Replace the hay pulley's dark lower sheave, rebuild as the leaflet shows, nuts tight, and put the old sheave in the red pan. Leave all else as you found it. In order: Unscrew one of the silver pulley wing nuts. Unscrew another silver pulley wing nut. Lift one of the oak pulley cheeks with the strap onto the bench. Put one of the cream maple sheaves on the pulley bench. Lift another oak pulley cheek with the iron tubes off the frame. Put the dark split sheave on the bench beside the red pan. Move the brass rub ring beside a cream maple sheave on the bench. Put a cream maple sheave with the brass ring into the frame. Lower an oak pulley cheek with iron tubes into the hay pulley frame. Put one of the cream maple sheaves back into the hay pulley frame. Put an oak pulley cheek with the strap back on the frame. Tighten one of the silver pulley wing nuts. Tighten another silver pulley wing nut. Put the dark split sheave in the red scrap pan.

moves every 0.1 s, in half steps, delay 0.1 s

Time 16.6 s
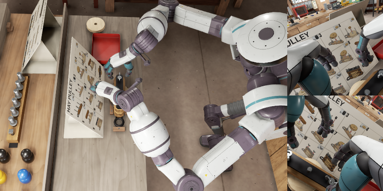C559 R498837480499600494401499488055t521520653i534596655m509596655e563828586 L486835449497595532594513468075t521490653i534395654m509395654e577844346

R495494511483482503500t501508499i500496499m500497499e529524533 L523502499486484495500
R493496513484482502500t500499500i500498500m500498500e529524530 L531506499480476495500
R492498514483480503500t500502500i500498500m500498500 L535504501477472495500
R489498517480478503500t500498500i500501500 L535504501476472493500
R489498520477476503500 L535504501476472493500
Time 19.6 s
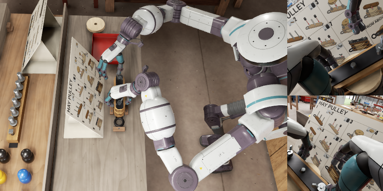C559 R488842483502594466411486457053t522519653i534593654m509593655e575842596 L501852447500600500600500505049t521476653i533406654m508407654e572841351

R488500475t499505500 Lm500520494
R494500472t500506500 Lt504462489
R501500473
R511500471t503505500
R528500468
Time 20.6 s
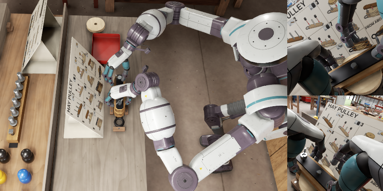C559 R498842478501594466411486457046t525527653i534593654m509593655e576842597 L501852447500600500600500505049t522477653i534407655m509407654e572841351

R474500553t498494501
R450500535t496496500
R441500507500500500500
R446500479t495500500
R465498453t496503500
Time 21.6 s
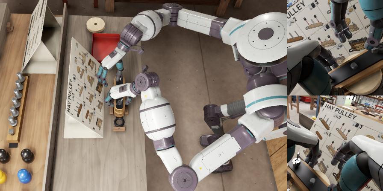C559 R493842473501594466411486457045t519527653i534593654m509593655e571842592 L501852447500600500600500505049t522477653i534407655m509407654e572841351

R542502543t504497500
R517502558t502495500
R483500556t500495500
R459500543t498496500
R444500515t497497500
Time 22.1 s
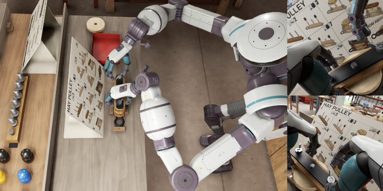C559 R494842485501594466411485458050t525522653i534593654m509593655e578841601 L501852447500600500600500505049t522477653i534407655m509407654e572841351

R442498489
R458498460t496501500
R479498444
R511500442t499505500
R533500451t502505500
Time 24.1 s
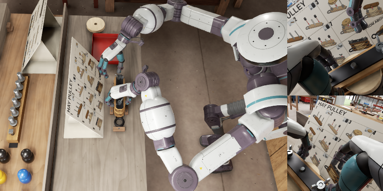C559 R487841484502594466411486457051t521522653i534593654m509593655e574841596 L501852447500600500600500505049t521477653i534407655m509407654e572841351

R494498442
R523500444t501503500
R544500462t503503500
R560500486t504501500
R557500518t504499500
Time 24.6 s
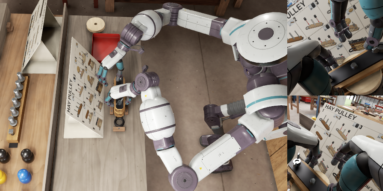C559 R493841473501594466411486457046t521526653i534593654m509593655e571842592 L501852447500600500600500505049t521477653i534407655m509407654e572841351

R542502546t503497500
R513502556t501496500
R484500557t499495500
R457498539t497497500
R441500518t497498500
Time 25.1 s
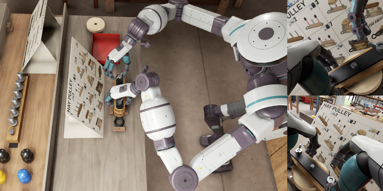C559 R494841485501594466411485458052t524521653i534593654m509593655e578841601 L501852447500600500600500505049t521476653i534407655m509407654e572841351

R444500486t496500500
R455498460t496502500
R482498444t497504500
R513500440t499505500
R536500454t502505500
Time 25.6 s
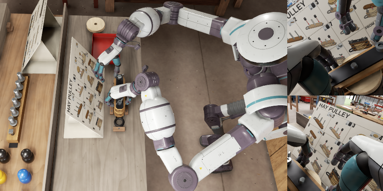C559 R486841476502594466411486457052t517521653i534593654m509593655e570841591 L501852447500600500600500505049t521477653i534407655m509407654e572841351

R549500475t505504500
R552500500t505501500
R549500521t502499500
R532500533
R515502534t500498500
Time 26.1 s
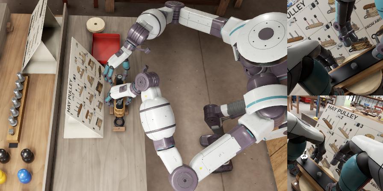C559 R498841477500594466411485458049t521524653i534593654m509593655e575842596 L501852447500600500600500505049t521476653i534407655m509407654e572841351

R503500523
hold
hold
R501496490 Lt503465491i498519496m500517495
R502488483 Lt501484497i499508499m500508498
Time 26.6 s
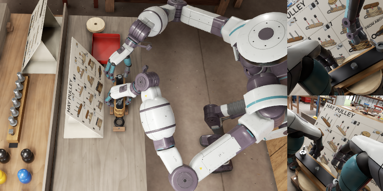C559 R498841479501594466411485457050t521523653i534593654m509593655e576841598 L501852447500600500600500505049t521477653i534407655m509407654e572841351

R502478486 Lt500501500i500499500m500501500
R501474496t500498500i500502500m500502500 Lm500499500
R502476507501502499500t500495500i500505500m500506500 Li500499500
R503482517504504498500t500491500i500508500m500509500 L500500503t500500499m500499500
R504490542510510498500t500489500i500510500m500511500 L499496510t500501500i500498500m500499500
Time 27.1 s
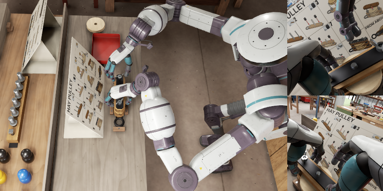C559 R499835479501594467410487459059t521519653i534598654m509598655e574838597 L501852447500600500600500505054t521479653i534405655m509405655e572841351

R506500569516518498500t500488500i500511500m500511500 L501494523t500505500i500494500m500495500
R506506586517524497500t500489500i500511500m500511500 L500494547t500509500i500491500m500491500
R508506593520524497500t500489500i500511500m500511500 L496498565t500510500i500490500m500489500
R508506596521524495500t500489500i500511500m500511500 L496500562i500494500m500493500e470494549
R508506596523526497500t500488500i500511500m500511500 L498500545i500498500m500498500
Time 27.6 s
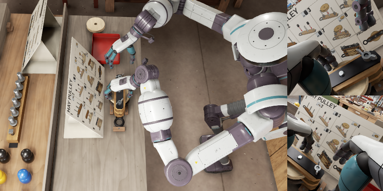C559 R501836502498598483403494477094t521501653i534615655m509616655e582831608 L500851460500600500600500505075t521489653i534394655m509394655e565841361

R509506592523526497500t500489500i499507501m500511500 L501498523t501500500
R506506586521524495500t500489499i500510499m500511500
R504504571518518495500i500507499
R503504549513512498500
R502502524507506498500
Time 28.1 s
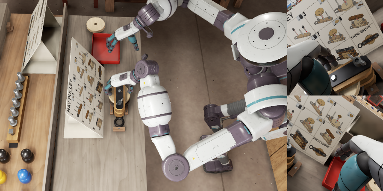C559 R503838524499600499400499496119t521487652i534630654m509630655e589826615 L500851463500600500600500505075t522490653i534394655m509394655e564840364

hold
hold
hold
hold
L501502501500502500500t500497501i500501500m500502500
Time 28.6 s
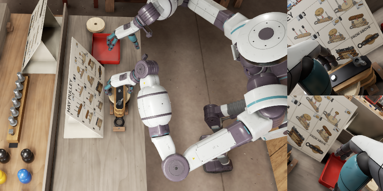C559 R503838525500600500400500496119t521486652i534630654m509630655e589825615 L500851463500600500600500505075t522490653i534394655m509394655e564840364

Lt500493501i500505500m500505500
Lt500490500i500508500m500509500
L500500500t500489500i500510500m500510500
Lt500490500i500511500m500511500
Lt500491500i500511500m500511500
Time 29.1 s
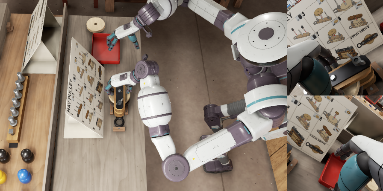C559 R503838525500600500400500496119t521486652i534630654m509630655e589825615 L501851463500600500600500504053t522478654i534404655m509404655e564840363

Lt500497499i500503499m500503499
Lt501481496i499509498m500509497
Lt502466491i498515496m499515494
Lt503462489i498518496m499519494
Lt503461489i498521496m499521494
hold
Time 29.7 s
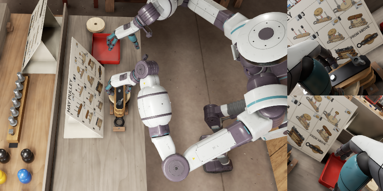C559 R503838525500600500400500496119t521486652i534630654m509630655e589825615 L500851463500600500600500504049t521476653i534406655m509406655e564840364

hold
Lt504461488
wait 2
L500492500
L500484500
L500480500
L500480500
L500484500
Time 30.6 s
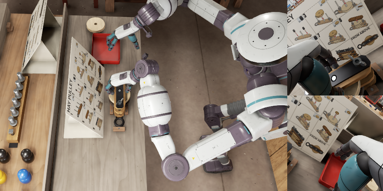C559 R503838525500600500400500496119t521486652i534630654m509630655e589825615 L500849463500600500600500504049t522476653i534406655m509406655e564839364

hold
hold
hold
L500482500
L500466500
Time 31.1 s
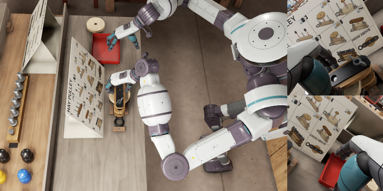C559 R503838525500600500400500496119t521486652i534630654m509630655e589826615 L500847463500600500600500504049t522476653i534406655m509406655e563838364

L500456500e490472504
L500454500e490456496
L500460494e493446485
R500500497 L501470484e500460480
R501500482 L503484462e515484464
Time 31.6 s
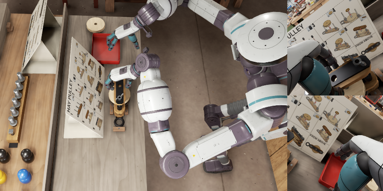C559 R503838524500600500400500496119t521486652i534630654m509630655e588826615 L500837461500600500600500504049t522476653i534406655m509406655e561828362

R499500460 L503494436e530498446
R498502435 L504502412e544506431
R498502415 L503504398e553506421
R496502405 L506504392e560504417
R496502402 L506502392e563504422
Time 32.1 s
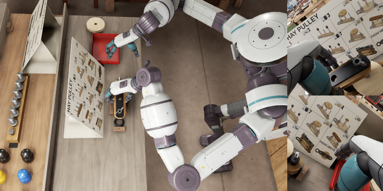C559 R502839506500600500400500496119t521486652i534630654m509630655e576828603 L501837438500600500600500504049t522476653i534406655m509406655e574829343

R498502404 L506504395e566500425
R498502404 L505506397e569496428
R496504405 L505512397e572500433
R498502404 L505522397500498500500e576500435
R498502407 L505542405e575516444
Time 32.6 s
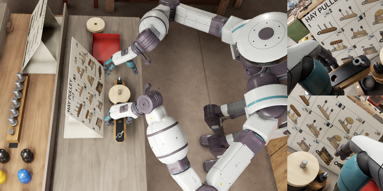C559 R501839480500600500400500496119t521486652i534630654m509630655e561829582 L503841409500600500600500505049t522476653i534406655m509406655e593829324

R498502412e459486430 L505556414e574526454
R498502429e469468451 L505566422e573520459
R499500452e479474467 L504568429e570510462
R499500477e491490483 L505570452e553510473
L504568473e536514485
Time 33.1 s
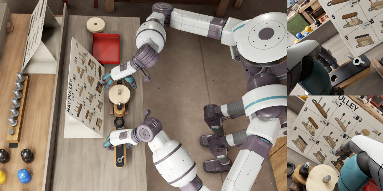C559 R500840463500600500400500496119t521486652i534630654m509630655e553824570 L504860389500600500600500505049t522476653i534406655m509406655e612834314

L501562490e521514492
L500552497
L500536500
L501520501
L501508501
